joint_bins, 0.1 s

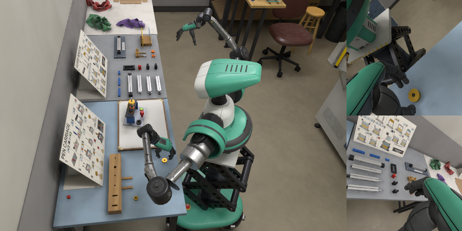R joints 126 93 -71 105 -87 97 -168, 404 -459 329, 0 1 -100, 100 0 0, 96, tips 15 -12 123, 21 106 124, 4 106 125, -13 107 122, -28 104 102. L joints 60 72 -60 133 112 -97 -97, 254 201 25, 0 -1 -100, 93 37 0, 42, tips 15 -18 124, 24 -76 125, 7 -75 125, -10 -40 66, -21 -39 60. Torso joints 200. Base. Camera -44 1011 1286, 21 -65 -73, -92 -38 6

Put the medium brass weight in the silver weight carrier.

128 128 128 128 128 128 128 255 128 128 128 128 128 128 128 128 128 128 128 128 128 128 128 126 128 127 127 125 129 126 112 128 128 128 128 128 128 128 128 128 128 128 128 128 128 128 128 128 128 128
